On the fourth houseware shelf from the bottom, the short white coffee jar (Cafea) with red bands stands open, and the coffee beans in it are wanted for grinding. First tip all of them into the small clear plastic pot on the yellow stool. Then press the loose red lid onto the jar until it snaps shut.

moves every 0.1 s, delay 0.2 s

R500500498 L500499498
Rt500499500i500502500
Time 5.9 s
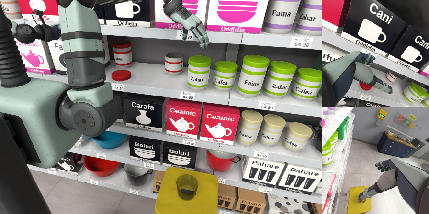C533 R529548429530592526565500424081t513490603i518589604m503590605r489590602e451509387 L415550476598518513513504401081t513510603i518411604m503411605r489410602e306543438

Rt500493497i500508496m500505498r500502499
Rt500486493i500515492m500511494r500508496
Rt499483489i500519487m500518488r500512493
Rt499486489i500515489m500513490r500518487
Rt500491492i500510491m500509493
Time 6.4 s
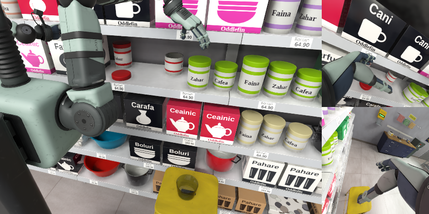C533 R529548429530592526565500424081t512478598i518600599m503599600r489596599e451509387 L415550476598518513513504401081t513510603i518411604m503411605r489410602e306543438

Rm500506495
Rt501498498r500504497
hold
Rr500501499
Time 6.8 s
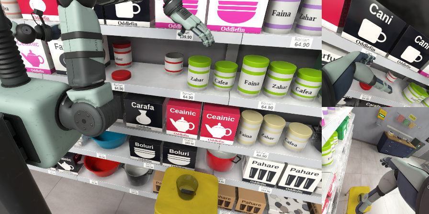C533 R529548429530592526565500424081t512469590i518610590m503610592r489610588e451509387 L415550476598518513513504401081t513510603i518411604m503411605r489410602e306543438

Rt500499499e507500500
Re512499499
R500503502501499499500
R499509508503498498500e514498494
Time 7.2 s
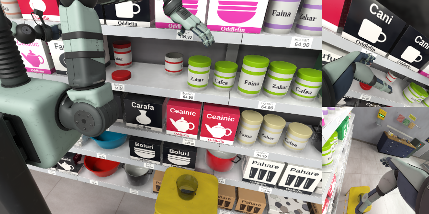C533 R529548429530592526565500424081t513469589i518610590m503611591r489611588e453509386 L415550476598518513513504401081t513510603i518411604m503411605r489410602e306543438

R497515514505497497500e534498490
R495518517507496496500e541500489
R494521519508495496500e529501492
R491527525510494495500e513501497
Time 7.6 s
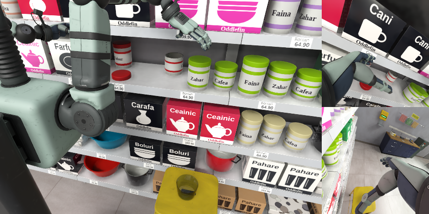C533 R527553435532589533568502427081t513468589i518610590m503611591r489611587e465508382 L415550476598517513513504401081t513510603i518411604m503411605r489410602e306543438

R485533531512493493500e505501503
R481537535513492493500e504503510 L499500499
R479537535513491493500e509507516
R479536534514492493500e509509523
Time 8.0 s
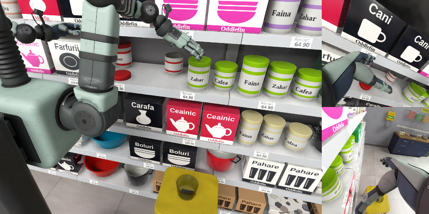C533 R523567448536579550576506435081t513468589i518610590m503611591r489611587e468509383 L416550476598518513513504401081t513510603i518411604m503411605r489410602e306543438

R479535534514492493500e502511530
R478534535514492493500
R478534535513492492500
R479532536513492492500
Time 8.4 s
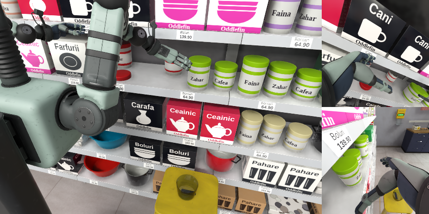C533 R514582465537563568584509446081t513468589i518610590m503611591r489611587e469513395 L416550476598518513513504401081t513510603i518411604m503411605r489410602e306543438

R480532538513492493500
R485530540513492493500
R491529542514492492500
R500525543513492492500
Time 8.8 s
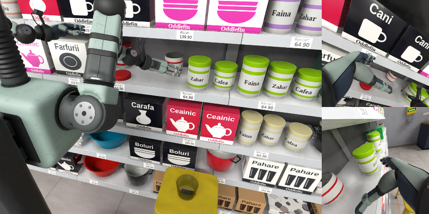C533 R505595482535545582590507458081t513468589i518610590m503611591r489611587e463525413 L415550476598518513513503401081t513510603i518411604m503411605r489410602e306543438

R507522543513492492500
R514517540513493493500
R520513536512494493500
R522508529510494494500
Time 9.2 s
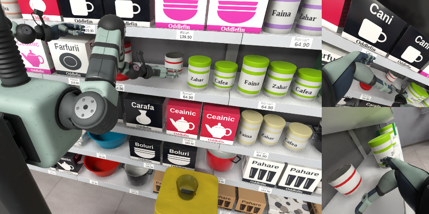C533 R507605502528525593595504470081t513468589i518610590m503611591r489611587e461543428 L415550476598518513513503401081t513510603i518411604m503411605r489410602e306543438

R520504522507495495500
R514500512504498497500
hold
hold
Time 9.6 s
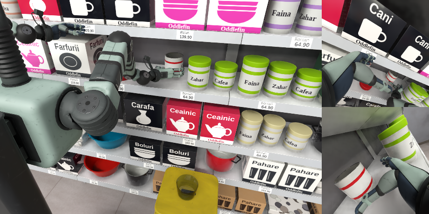C533 R513607512523513596597500477081t513468589i518610590m503611591r489611587e464553432 L416550476598518513513503401081t513510603i518411604m503411605r489410602e306543438

hold
hold
hold
R502500498
hold
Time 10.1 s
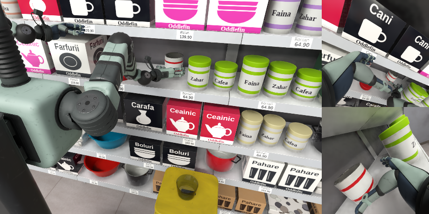C533 R514607512523512597597500477081t513468589i518610590m503611591r489611587e464554433 L415550476598517513513504401081t513510603i518411604m503411605r489410602e306543438

hold
hold
R503500508
R505501519
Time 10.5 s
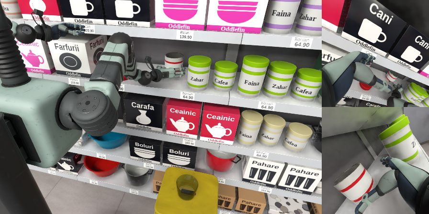C533 R514607512523512596597500477081t513468589i518610590m503611591r489611587e465554433 L415550476598517513513504401081t513510603i518411604m503411605r489410602e306543438

R507503529
R508503535
R508502535
R507500530
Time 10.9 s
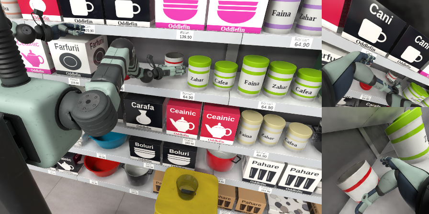C533 R517608524523513596597500477081t513468589i518610590m503611591r489611587e465563435 L415550476598518513513503401081t513510603i518411604m503411605r489410602e306543438

R506499521
R504499514
R500499509501501499500
R495499507
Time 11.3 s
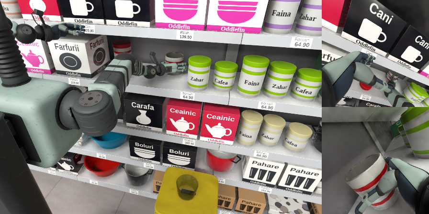C533 R518609534523513597597500477081t513468589i518610590m503611591r489611587e466573437 L415550476598518513513503401081t513510603i518411604m503411605r489410602e306543438

R495499503500500500500
hold
hold
Rt500502502i500496503m500498502r500498502
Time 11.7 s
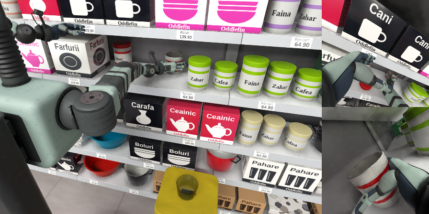C533 R517609538523512597597500477081t513468589i518611590m503611591r489611587e465582437 L415550476598518513513503401081t513510603i518411604m503411605r489410602e306543438

Rt500505504i500493505m500495504r500495505
Rt500509507i500490508m500491507r500492507
Rt500511508i500499500m500489508r500490508
Rt500507506i500502498m500488508r500489508
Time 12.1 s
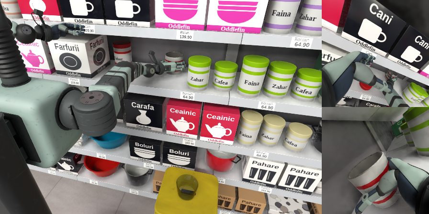C533 R517609538523512597597500477081t513472592i518605594m503606594r489607592e465582437 L415550476598518513513504401081t513510603i518411604m503411605r489410602e306543438

Rt500496497m500488507r500488507
Rt500491493m500488506r500488506
Rt500499498i500497502m500500499r500500499
Rt500512506i500492505m500499498r500504498
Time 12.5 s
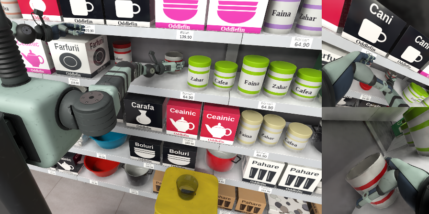C533 R517609538523512597597500477081t513474594i518607592m503593603r489593601e465582437 L415550476598518513513504401081t513510603i518411604m503411605r489410602e306543438

Rt501524511i499486507m500497498
R500498497t500517507i500491504m500497500
R500495496t500512504i500491504m500494502r500499500
R500490494t500511503i500494503m500489503r500496502
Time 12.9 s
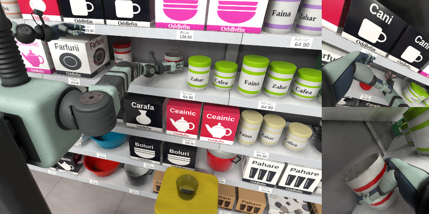C533 R517609538523512597597500477081t513486600i517596598m503594601r489597599e465581437 L415550476598517513513503401081t513510603i518411604m503411605r489410602e306543438

R499485493t501511503i500493503m500488503
R499483492t503515504i500492503m501488503r500495503
R499489493t503518504i500491503m502487503r500496502
R500493495t503520504i500491504m502486503r500495502
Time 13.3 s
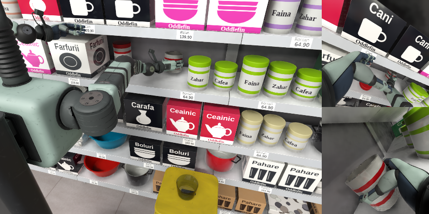C533 R517605536523513596597500477081t511487601i517593600m502592603r489593601e465574437 L416550477598518513513503401081t513510603i518411604m503411605r489410602e306543438

Rt503521504i500490504r500495501
R500498498t502522504i500489504m502485502
hold
Rt501524504i500488504
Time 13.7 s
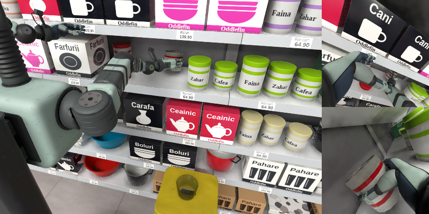C533 R517604536523512596597500477081t513487601i517593601m502591604r489591601e465572437 L416550476598518513513504401081t513510603i518411604m503411605r489410602e306543438

hold
hold
hold
hold
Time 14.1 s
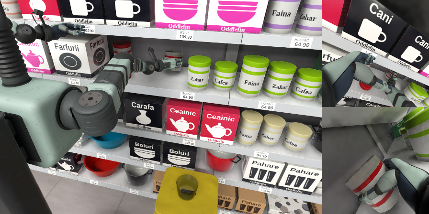C533 R516604536523512596597500477081t513487602i517593601m502591604r489591601e465572437 L416550476598518513513503401081t513510603i518411604m503411605r489410602e306543438

hold
R500499497
R500501497t499518503i499490503m502489502r500497501
Rt500506501i500497501m501496501r500499500
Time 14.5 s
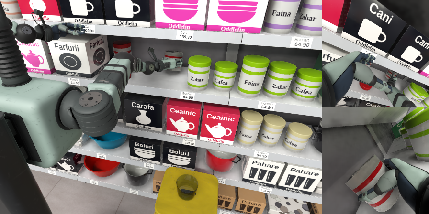C533 R516604536523512596597500477081t513487602i517594601m502592604r489592601e465572437 L416550476598518513513503401081t513510603i518411604m503411605r489410602e306543438

Rt500500499i500499500m500499500r500500499
Rt500499499i500499500m500500499
Rt500498499i500499500r500501500
R500499498t501498499i500501499m500501499r500501500
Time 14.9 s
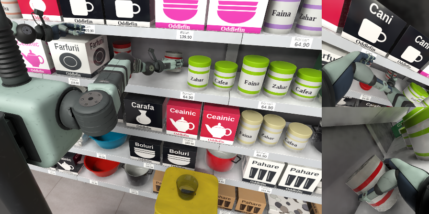C533 R516604536523512596597500477081t512486601i517595600m502593604r489593600e465573437 L416550476598518513513503401081t513510603i518411604m503411605r489410602e306543438

Rt500497498i501503498m500503498r500503498
Rt501493496i501508495m501508495r500508495
Rt501490494i501512492m501510493r501508495
Rt500488492i500512492m501509493r501509494
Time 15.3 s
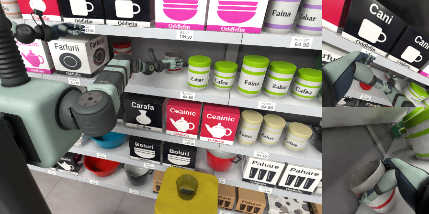C533 R516604536523512596597500477081t512483599i518598598m502596602r489596598e465573437 L415550476598518513513504401081t513510603i518411604m503411605r489410602e306543438

Rt500490492m501509492r500510492
Rm501508494r500508494
Rr500507495
Rt500499498
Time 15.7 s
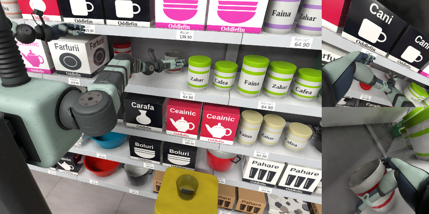C533 R516604536523512596597500477081t513470591i518609590m503608593r489608590e465573437 L415550476598518513513503401081t513510603i518411604m503411605r489410602e306543438

R500500497
R498504492
R496508488
R497509491
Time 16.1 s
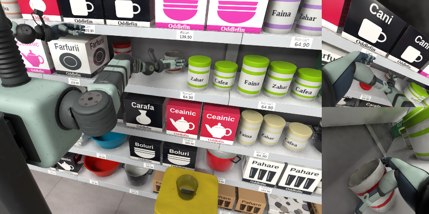C533 R516605535523512596597500477081t513469589i518610590m504611591r490611588e464572437 L415550476598518513513504401081t513510603i518411604m503411605r489410602e306543438

R499507498
R502504505
R503502509
R500500509
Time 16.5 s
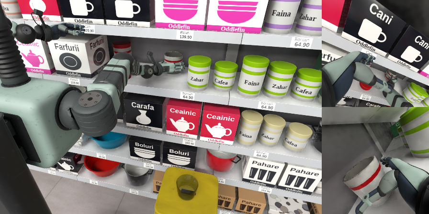C533 R515608534523512596597500477081t513469589i518610590m504611591r490611588e464575437 L415550476598517513513504401081t513510603i518411604m503411605r489410602e306543438

R495499507
R495498502
hold
hold
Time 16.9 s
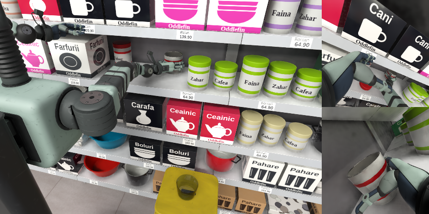C533 R514609538523512596597500477081t513469589i518610590m504611591r490611588e463582437 L415550476598518513513503401081t513510603i518411604m503411605r489410602e306543438

Rt500501502i500498501m500498501r500498502
R500499498t500505505i500495504m500494504r500494505
Rt500508507i500492507m500491507r500491507
Rt500511508i500492506m500489508r500489508
Ri500503497m500489508r500489508
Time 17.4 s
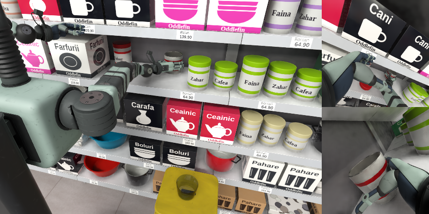C533 R514608538523512597597500477081t513470590i518608591m504609592r490609590e463582437 L415550476598518513513504401081t513510603i518411604m503411605r489410602e306543438

Rt500506504i500506495m500488507r500488507
Rt500504503m500488506r500488505
Rt500504502m500502498r500493503
Rt500503502i500499500m500502499r500502499
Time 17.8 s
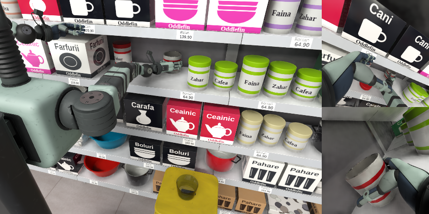C533 R514609538523512597597500477081t513481599i518608591m504595603r490595600e463582437 L415550476598518513513504401081t513510603i518411604m503411605r489410602e306543438

Rt500504501i500494504m500498500r500505498
Rt501514504i500489506m500491503
Rt501525505i499484508m500487503r500496501
R501498496t501524505i499486507m500487503
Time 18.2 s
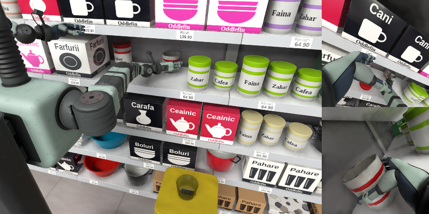C533 R514609538523512597597500477081t512485601i518606593m504593603r490594600e463582437 L415550476598517513513503401081t513510603i518411604m503411605r489410602e306543438

R501495495i500489505m500484503
R500490494t501521503m500482502
R499486493t501523503i500492503m500482502
R498484492
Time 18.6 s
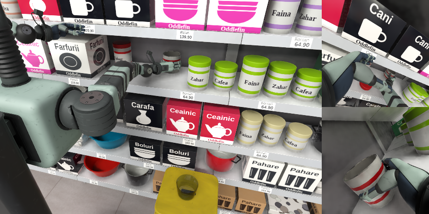C533 R514608538523513596597500477081t512490602i517594599m503593604r489593600e463579437 L415550477598518513513503401081t513510603i518411604m503411605r489410602e306543438

R499487494t501524503
hold
hold
hold
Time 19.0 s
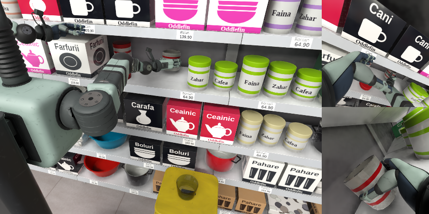C533 R513604536523513596597500477081t511490602i517593600m502592604r489593600e463573437 L415550476598517513513504401081t513510603i518411604m503411605r489410602e306543438

R500498497
hold
R499496492500499500500
R497495485499497501500t502523502i500493502m503481501r500495502
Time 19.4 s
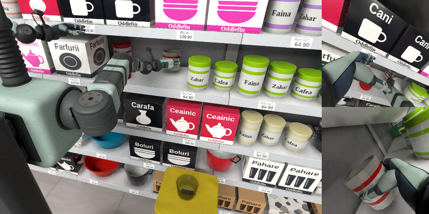C533 R513604536523513596597500477081t511490603i517594600m502593604r489594600e463573437 L416550477598518513513503401081t513510603i518411604m503411605r489410602e306543438

R495492475497495502500
R492490465495494502500
R490488456494492503500t500522502r500493502
R488488450492490504500
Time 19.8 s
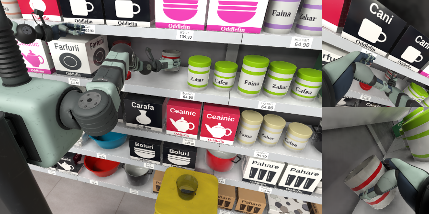C533 R512603531519515597598501481081t513491603i516595599m502593604r489594600e464561435 L416550477598518513513503401081t513510603i518411604m503411605r489410602e306543438

R489488446492489503500
R491489444492489503500e506452464
R494491443491490504500
R497493443491490504500t498521502r501493502
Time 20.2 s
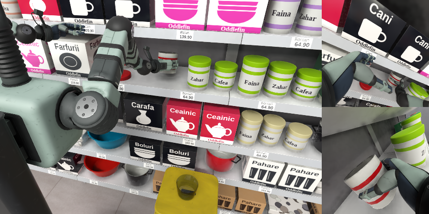C533 R507598508503527596600503496081t513491603i516595599m502594604r489594600e467532419 L415550476598518513513504401081t513510603i518411604m503411605r489410602e306543438

R501496444491489503500
R505499444491489503500
R510503446492489503500
R515507449492489504500
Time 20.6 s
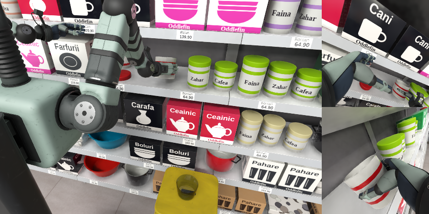C533 R506596487490539592599508508081t512491603i516595599m502593604r489594600e473520404 L415550476598517513513504401081t513510603i518411604m503411605r489410602e306543438

R520513452491489504500
R523519456491489503500e542512456
R526525460492489503500e528513477
R527528464492489503500e518512498
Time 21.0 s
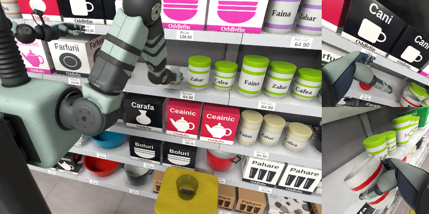C533 R513601463472550582596516523081t512491603i517595599m503593604r489594600e495518376 L416550476598518513513504401081t513510603i518411604m503411605r489410602e306543438

R527530467491489503500e515514511
R526533468492490503500e517518517
R525535468492490503500e523524511
R524537468492489503500
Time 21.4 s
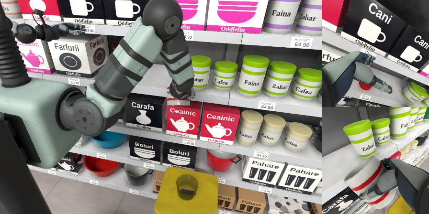C533 R524615447457558569590525536081t512491603i517595599m503593604r489594600e503524378 L416550476598518513513504401081t513510603i518411604m503411605r489410602e306543438

R521537468492490503500
R519539466491490503500
R516537467491490502500t498521502r500492503
R513538466491489502500
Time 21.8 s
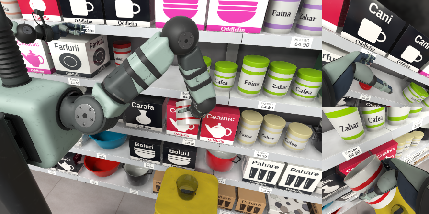C533 R534632433444563554582534546081t512491603i517595599m503593604r489594600e515537377 L416550476598518513513504401081t513510603i518411604m503411605r489410602e306543438

R510538465492490503500e520533490
R509538463492490503500r500490503e518533489
R507537463492490503500e515533491
R505536462491490503500
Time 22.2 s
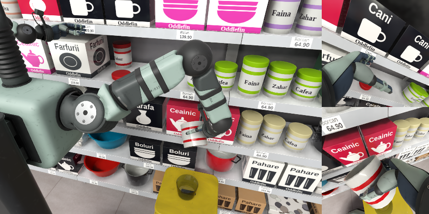C533 R539649418434566536572544553081t511491603i517595599m503593604r489594600e523551374 L416550476598518513513503401081t513510603i518411604m503411605r489410602e306543438

R503537461491489502500
R501535461491489502500
R500533461491490502500
R500531463492491502500
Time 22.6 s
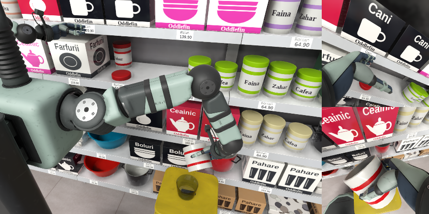C533 R541666401426566516561554558081t511491603i517595599m503593604r489594601e528565370 L416550476598518513513504401081t513510603i518411604m503411605r489410602e306543438

R499526468494492502500
R498521472494493502500
R499513482496496501500
R499505492498498500500
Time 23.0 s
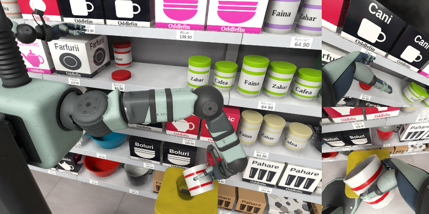C533 R541679385423563499551563559081t511491603i517595599m503593604r489594601e530576366 L416550476598518513513504401081t513510603i518411604m503411605r489410602e306543438

hold
Rt499520502m502480502r500489503
hold
hold
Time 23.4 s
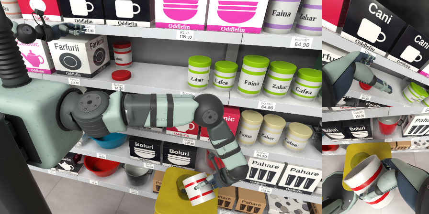C533 R541682382422563495549565559081t511491603i517595599m503593604r489594601e530578365 L416550476598518513513504401081t513510603i518411604m503411605r489410602e306543438

hold
R497497500
hold
hold
